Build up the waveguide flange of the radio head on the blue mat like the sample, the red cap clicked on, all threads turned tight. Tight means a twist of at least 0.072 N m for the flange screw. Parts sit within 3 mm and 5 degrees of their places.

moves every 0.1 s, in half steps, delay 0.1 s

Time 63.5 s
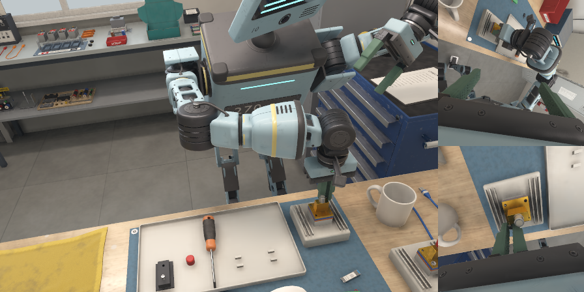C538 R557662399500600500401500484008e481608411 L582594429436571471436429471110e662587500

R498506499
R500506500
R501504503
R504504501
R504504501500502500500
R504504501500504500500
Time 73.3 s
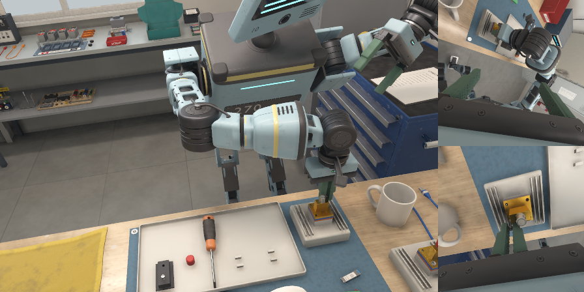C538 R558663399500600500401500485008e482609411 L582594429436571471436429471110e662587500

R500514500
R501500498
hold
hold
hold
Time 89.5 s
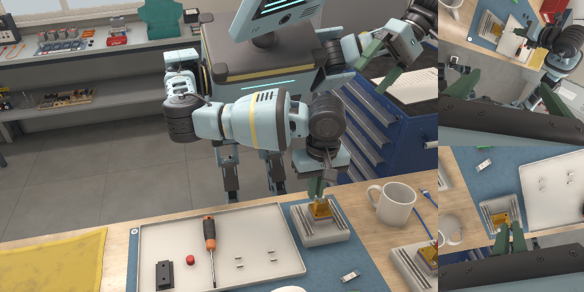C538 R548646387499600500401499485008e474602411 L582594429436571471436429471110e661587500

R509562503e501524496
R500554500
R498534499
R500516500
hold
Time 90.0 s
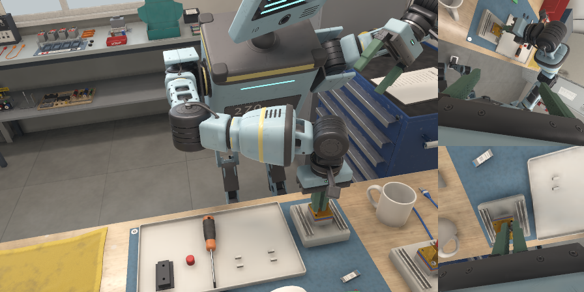C538 R550659387500600500401500485008e477608410 L582594429436571471436429471110e661587500

hold
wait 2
R500504500
R500506500
hold
hold
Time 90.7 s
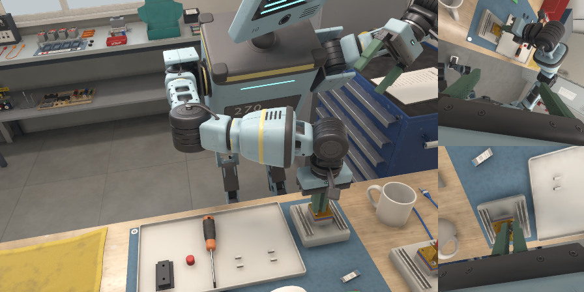C538 R550660387500600500401500485008e477608410 L582594429436571471436429471110e661587500

R500500500
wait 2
R500502500
R500504500
R500506500
R500508500
R500510500
R500510500
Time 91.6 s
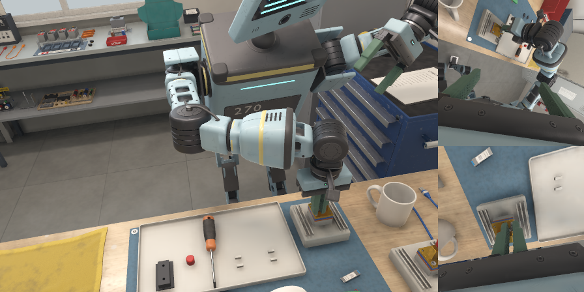C538 R550661387500600500401500485008e477609410 L582594429436571471436429471110e661587500

R500510500
R500510500
R500510500
R500510500
R500510500
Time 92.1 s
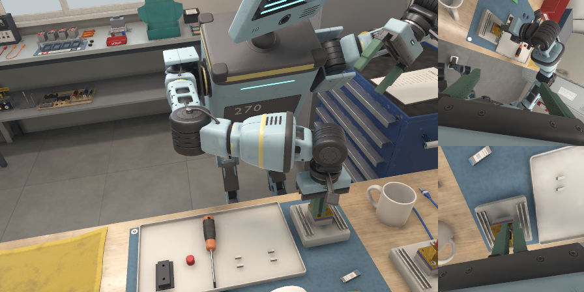C538 R550664387500600500401500485008e477610410 L582594429436571471436429471110e661587500

R500508500
R500506500
R500500500
hold
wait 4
R500500500500500500510
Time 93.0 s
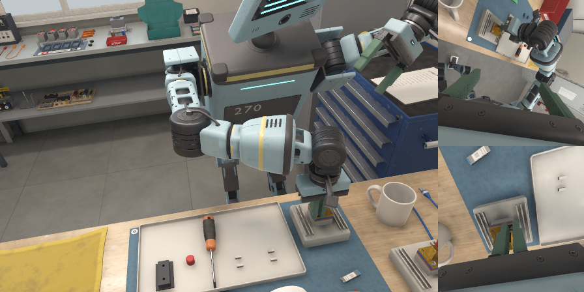C538 R550665387500600500401500485008e476611410 L582594429436571471436429471110e661587500

hold
hold
R501500498
hold
hold
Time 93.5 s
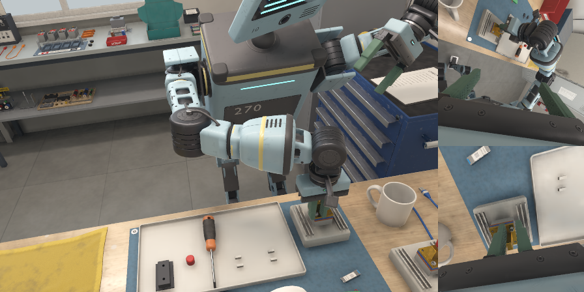C538 R550665387500600500401500485018e477611410 L582594429436571471436429471110e661587500

R500486500
R500468500
R500442500
R493428502500500500534
R464438500500502500500
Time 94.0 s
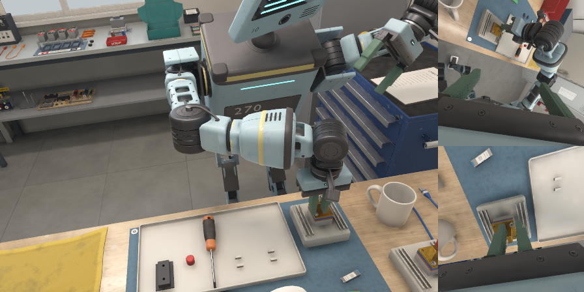C538 R550658387500600500401500485018e477608410 L582594429436571471436429471110e661587500

R429466496
R406494494501504498500
R399512496
R398522495502504501500
R399522496
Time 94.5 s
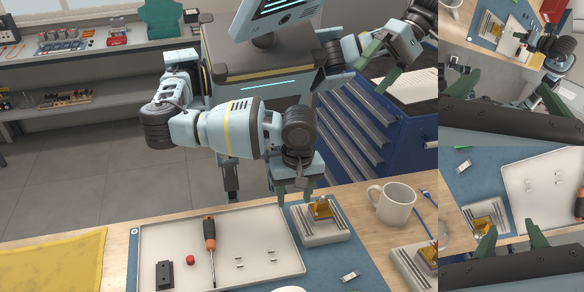C538 R531651386501600499401501487052e458605410 L582594429436571471436429471110e662587500

R399522496501504503500e407510518
R399520496e411504524
R399520496500504500500
R399520496
R399522496500504500500
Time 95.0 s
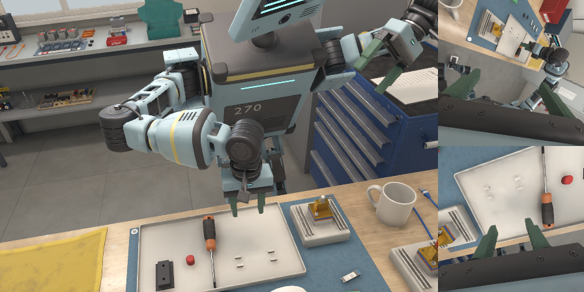C538 R504657385500600500400500490052e433608415 L582594429435570470436429471110e662587500

R406522496
R427528497502502501500
R450534497
R475534498
R494526500
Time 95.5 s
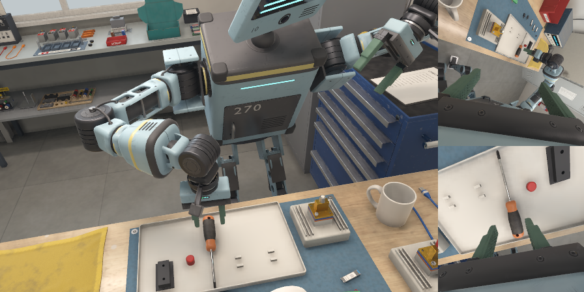C538 R482664384501600501400501493052e415613423 L582594429436571471436429471110e662587500

R500514500
hold
hold
R502514501
R504530499500498500500
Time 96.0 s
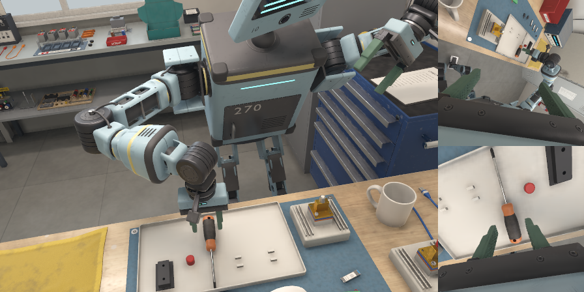C538 R481668384500600501400500493052e415615423 L582594429436571471436429471110e662587500

R504544499500496500500e503510497
R502550501
R502542501
R500530500
R500516500
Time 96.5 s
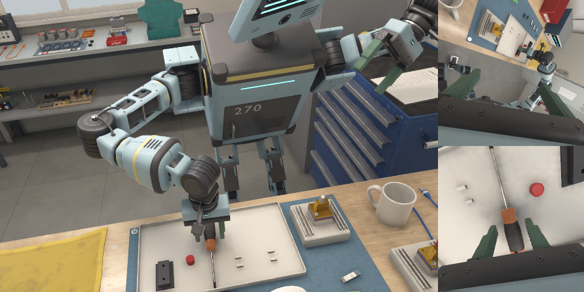C538 R482679384500600501400500491052e416618423 L582594429436571471436429471110e662587500

hold
hold
R500498500498500499463
hold
hold
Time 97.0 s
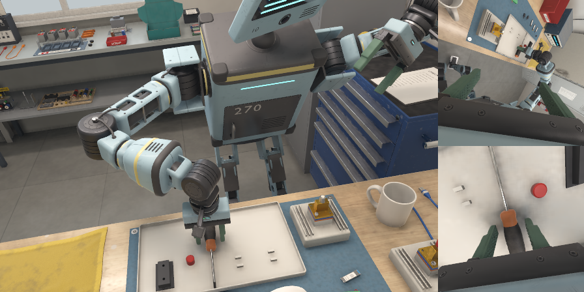C538 R482680384500600500400500491044e415619423 L582594429436571471436429471110e661587500

hold
hold
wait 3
R500486500 L493504495500500500460
R500468500 L484510490500500500460e496502482
R503440499502502501500 L469518479500500500460e494508464
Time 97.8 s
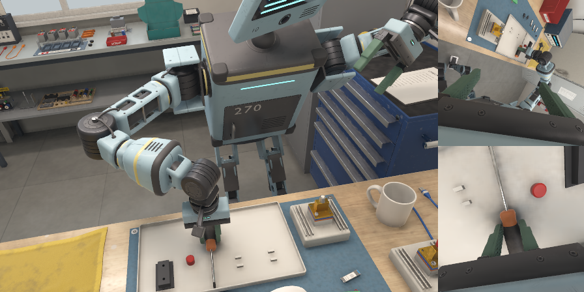C538 R481680384500600500400500491030e415619423 L582594429436571470436429471110e661587499

R508420501504506499500 L456524469500500500470e488510449
R522422504511520493500 L446530462e482508438
R535436508519532490500 L438534459e477506434
R545452510524540487500 L435536456e471496439
R550466509524544485500 L437536456e468490446
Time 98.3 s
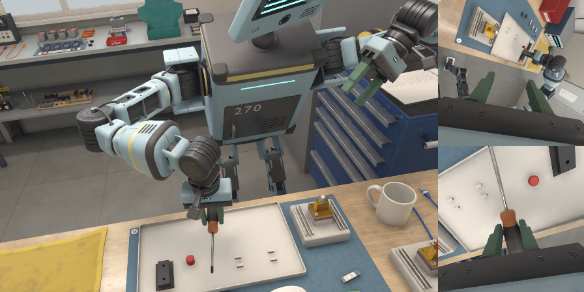C538 R486661385505600507400505505030e418612422 L570601420436571471436429470060e657589485

R552470510524544485500 L437536456e464488447
R554472511524544485500 L437536456
R552472508524544485500 L437536456
R552472508524544485500 L439536457
R552470508524544485500 L445532463
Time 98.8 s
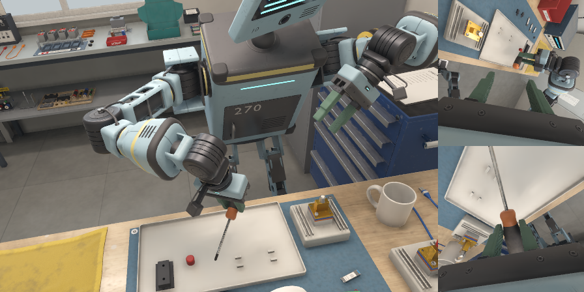C538 R500653388525594524412511547030e424612418 L552611407436571471436429470060e647586470

R552470508527546484500 L452530468
R553470506525546483500e503498499 L460532475e468498470
R551470505524544485500 L464534481
R547472504522540487500 L467532484
R539478503519534490500 L471532487
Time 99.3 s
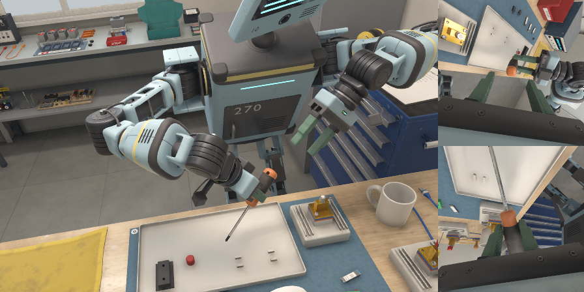C538 R514645390549582529441506581030e425612417 L539620399436571471436429470060e637586459

R527484503513522492500 L478522490
R516488502508514494500 L487514495
hold
R502498501 L500502500
hold
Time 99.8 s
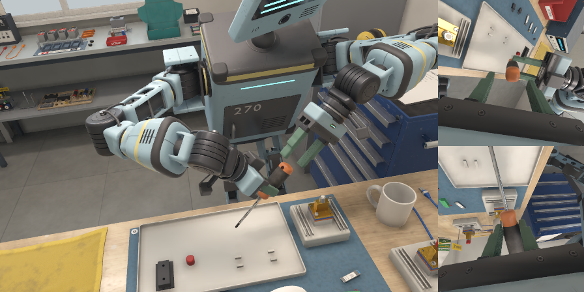C538 R521641390560575527459500591030e425613417 L534626396436571471436429470060e634588455

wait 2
L493506495499502502500
L484512490
L474524484
L467532484
L465538485
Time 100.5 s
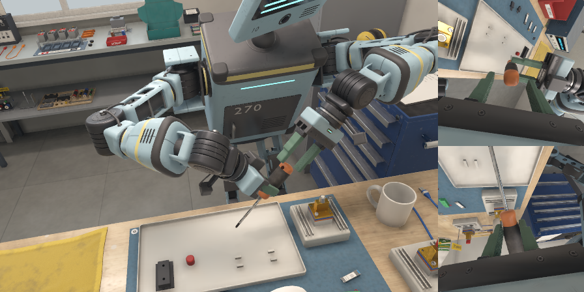C538 R521641390560575527458500591030e425613417 L531628394435570471436429471060e631590453

L467534486497500501500e471508479
L476524489e479504486
L485516495e486504491
L494508498e493502495
Le496498499
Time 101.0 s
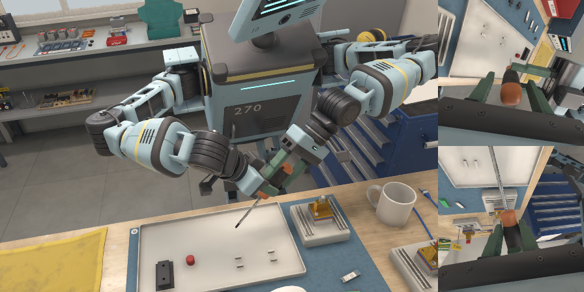C538 R521641390560575527458500591030e425613417 L524636391435570470436428472060e625592448

hold
L500500500
hold
hold
L500500500500500500460
L500500500500500500460
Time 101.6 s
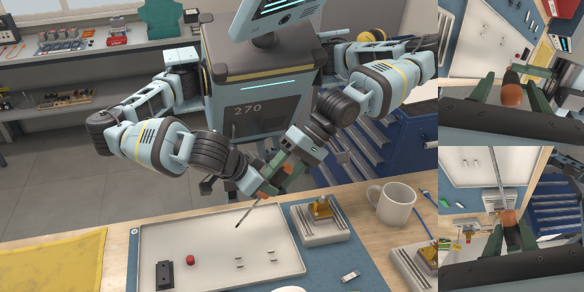C538 R521641390560575527458500591030e425613417 L524637391434569470437428472060e625591448

L500500500500500500460
L500500500500500500460
hold
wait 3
R500500500500500500519
hold
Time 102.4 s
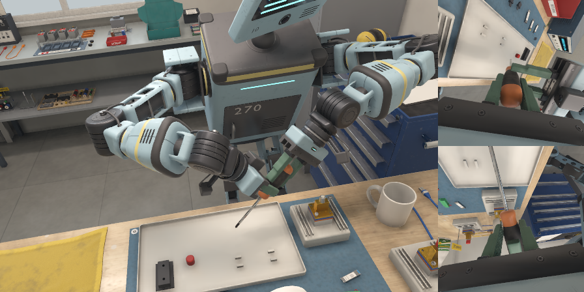C538 R521641390560575527458500591030e425613417 L524637391434569470437428472029e625591448

hold
hold
R494492498
R484478492
R471464486
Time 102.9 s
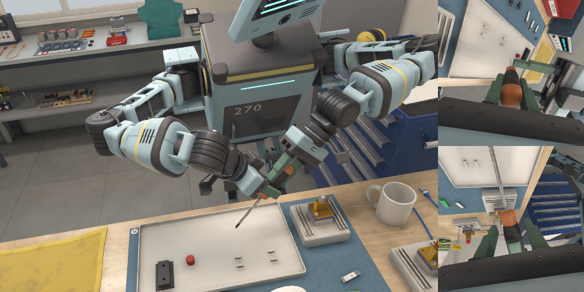C538 R521640390560575527458500591049e425613417 L524637391435570470436428472029e625591448

R462454482
R465458485
R476470489
R487484493
R496494499
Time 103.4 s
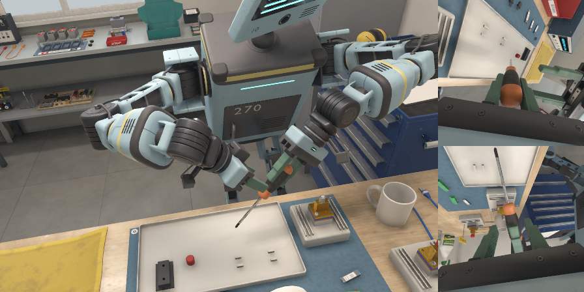C538 R513630386560575527458500591049e423609419 L524637391435570470436428472029e625591448

hold
hold
hold
L509488503
L521478507502498501500
L525472507506486500500
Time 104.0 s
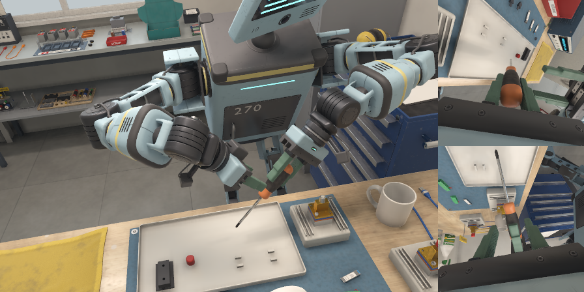C538 R512630386560575527458500591049e423609419 L524636391435570470436428472029e625591448

L527470503513470498500
L524470498525448496500
L524472492536428496500e460412530
Re497492501 L523472489539418497500e444414527
L523470489541410498500e448450509
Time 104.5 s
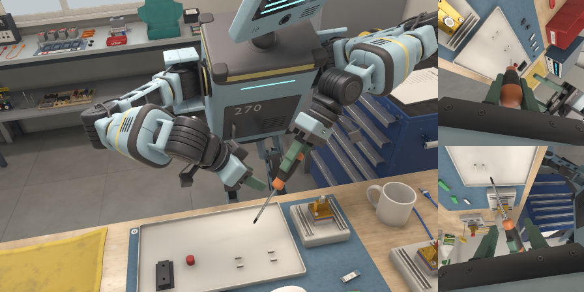C538 R512630386560575527458500591049e423609419 L531628392449577462452437438029e623577455

L524470492542408496500e450478493
L524472492544408496500e446488485
L522472493541408498500e441488487
L520472497539406497500e438496482
L522474499537408498500
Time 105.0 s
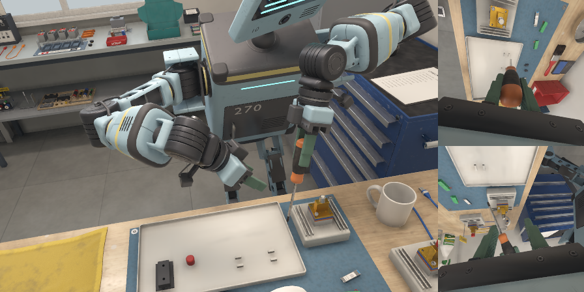C538 R512630386560575527458500591049e423608419 L538620389483593468523472407029e608569454

L522476497534406499500
L520480497529404502500
L520480498525400502500
L520484498518396502500
L520488497514394503500e475494504
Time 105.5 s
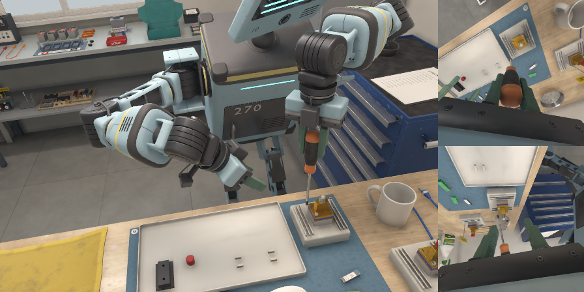C538 R512630386560575527458500591049e423608419 L543614389500600493590497456029e594568451

L520494497507396505500e491490507
L521498495499396502500e508498503
L521502495498396499500e510498501
L521506495500394500500e510498501
L517516495500396500500e511500500
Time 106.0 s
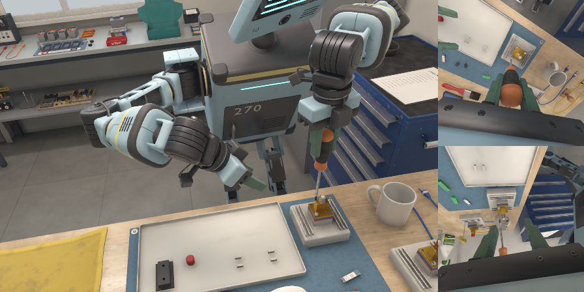C538 R512630386560575527458500591049e423608419 L548613388500600499591500542029e592567451

L511530498500400500500e509502499
L504538499500408500500e515510495
L502542501500420500500e522522487
L500534500500440500500e516516491
L500522500500462500500
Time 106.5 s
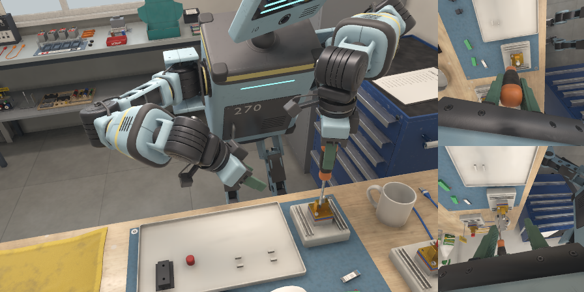C538 R512630386560575527458500591049e423608419 L551621388500600500515500599029e596570450

L500510500498482499500
hold
hold
hold
hold
L497498503
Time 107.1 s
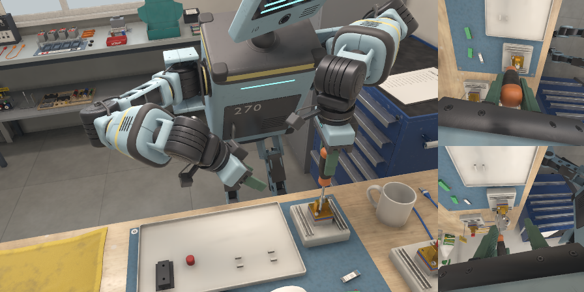C538 R512630386560575527458500591049e423608419 L551624387500600499498501600029e597570450

L495498509
L493500508500498500500
L495500507
L496500505
hold
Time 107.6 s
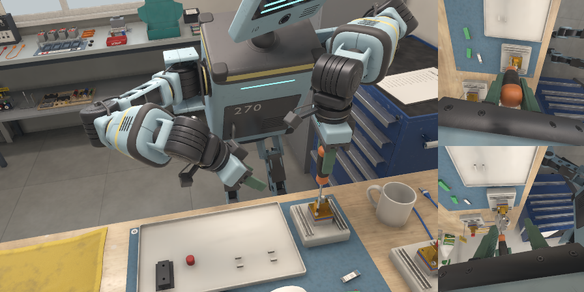C538 R512630386560575527458500591049e423608419 L550624389500600499497501600029e597569450

hold
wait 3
L501504498
L503506499
L502508501
L500508500
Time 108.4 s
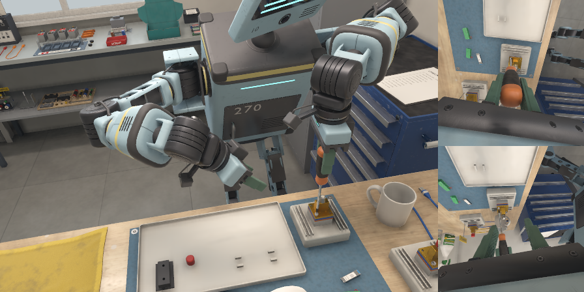C538 R512630386560575527458500591049e423608419 L550625389500600500497500600029e597569450

L500508500
L500508500
L500508500
L500510500
L500500500
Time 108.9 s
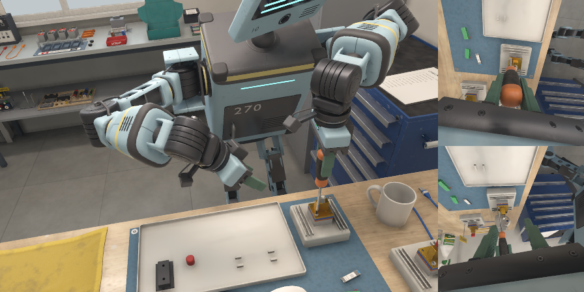C538 R512630386560575527458500591049e423608419 L550627389500600500497500600029e597570450

hold
hold
hold
hold
hold
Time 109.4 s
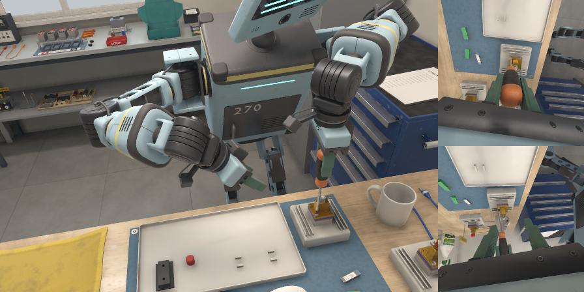C538 R512630386560575527458500591049e423608419 L550627389500600500497500600029e597570450

L500502500
L500504500500508500500
L501506498502550501500
L501506498502594501500
L501506498502614501500
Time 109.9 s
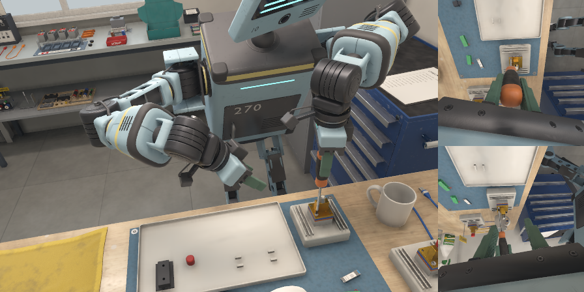C538 R512630386560575527458500591049e423608419 L550627389500600500521500598029e598571449

L499506497502618501500
L499506497502618501500
L499506497502620501500e508520490
L499506497502618501500
L498506499502618501500
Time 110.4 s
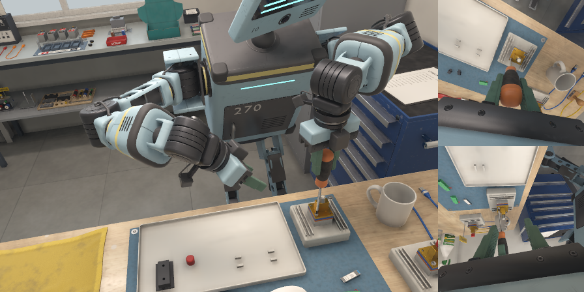C538 R512630386560575527458500591049e423608419 L550627389501600500597499526029e601577446

L498506499502620501500
L498506499501618503500
L498506499501618503500
L496506499502620501500e503516492
L496506499502618501500
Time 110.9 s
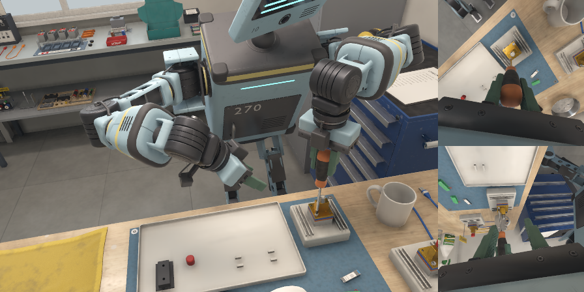C538 R512630386560575527458500591049e423608419 L550627389501600500567499426029e603583443

L496506499501618503500
L498506499501620503500
L498506499501620503500
L498506499501618503500
L497506501501618503500e508514496
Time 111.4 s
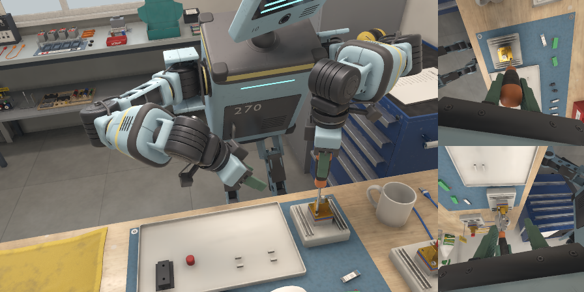C538 R512630386560575527458500591049e423608419 L550627389501600500464500407029e603587441

L497506501501618503500
L498506499501618503500
L498506499501618503500
L498504499501608503500
L498496499501564503500
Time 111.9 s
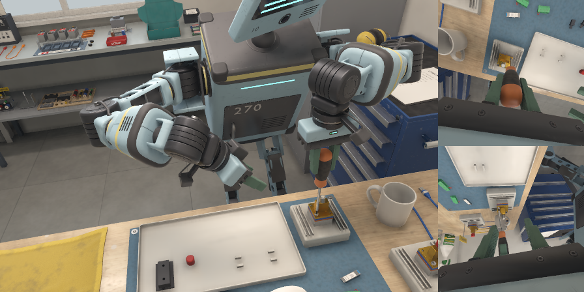C538 R512630386560575527458500591049e423608419 L550627389501600500401501488029e604590440

L496490499501506503500
L496490499499446502500
L498494499497406501500e500482506
L500498500498390499500
L501500498500386500500
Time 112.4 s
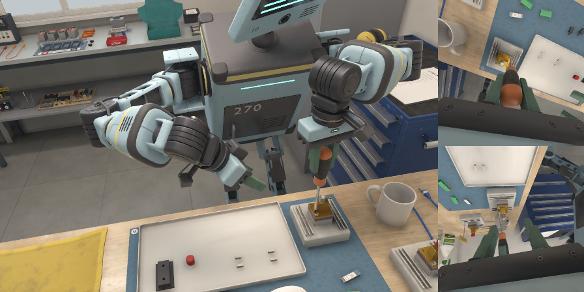C538 R512630386560575527458500591049e423608419 L549625389500600500409500458029e603589440

L501502498499386502500
L501500498498384499500
L500498500500384500500e495480507
L500498500500384500500
L503500499498386499500
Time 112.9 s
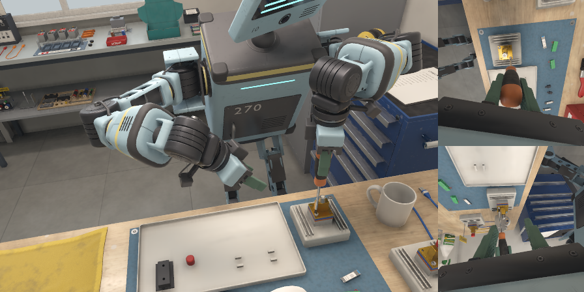C538 R512629386560575527458500591049e423608419 L549625389500600500495500400029e603586442

L501502498498386499500
L502500501500384500500
L502498501500384500500e497482509
L502498501498384499500
L502500501498386499500
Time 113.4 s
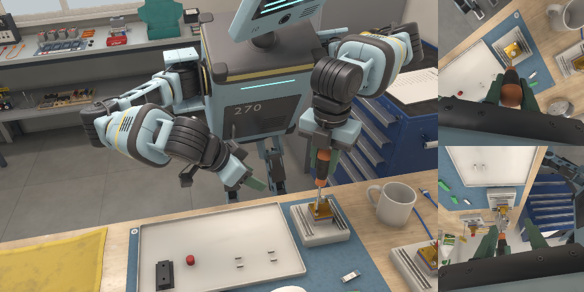C538 R512630386560575527458500591049e423608419 L550626388500600500586500448029e602582444

L502500501498386499500
L502500501500386500500e490478509
L500498500500384500500
L500498500498384499500
L501500503498384499500
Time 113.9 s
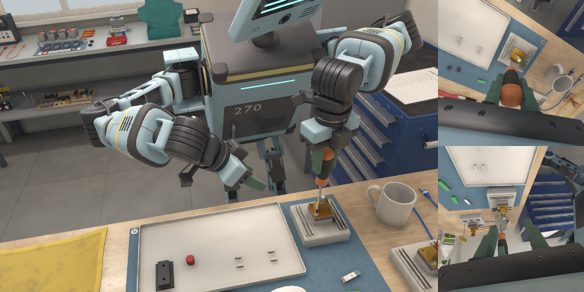C538 R512630386560575527458500591049e423608419 L550625388500600500591500541029e600576446

L501500503500384500500
L502500501500384500500e486476514
L500498500498394499500
L497498501498434499500
L499500502500476500500
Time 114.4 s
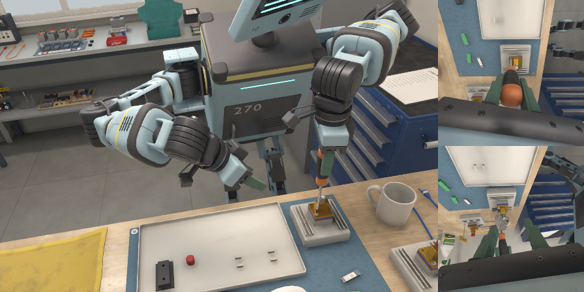C538 R512630386560575527458500591049e423608419 L550625389500600500502500600029e597570449

hold
hold
L500508500
L500514500
L503512499
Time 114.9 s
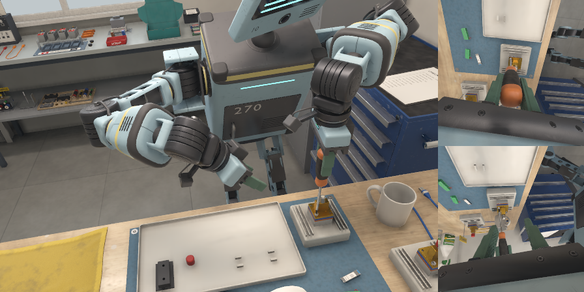C538 R512630386560575527458500591049e423608419 L550627389500600500497500600029e597570450

hold
hold
hold
L500506500500548500500
L500506500500598500500
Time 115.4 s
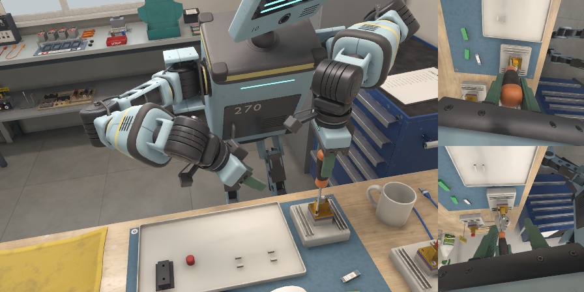C538 R512630386560575527458500591049e423608419 L550627389500600500502500600029e598570449

L501506498502616501500
L501506498502618501500
L501506498500618500500
L499506497500618500500e506518489
L499506497502620501500
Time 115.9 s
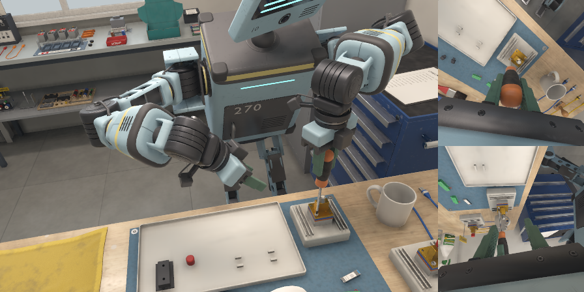C538 R512630386560575527458500591049e423608419 L550627389500600500589500546029e601576446

L499506497500620500500
L499506497500618500500
L499506497502616501500
L499506497502620501500
L498506499499620502500e508514494
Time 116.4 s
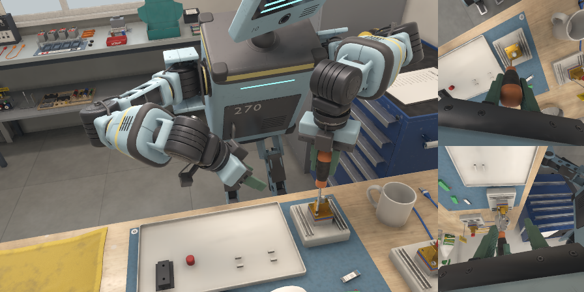C538 R512630386560575527458500591049e423608419 L550627389501600500588500452029e602582444

L498506499499618502500
L496506499499618502500
L496506499502620501500
L498506499501620503500
L498506499501618503500
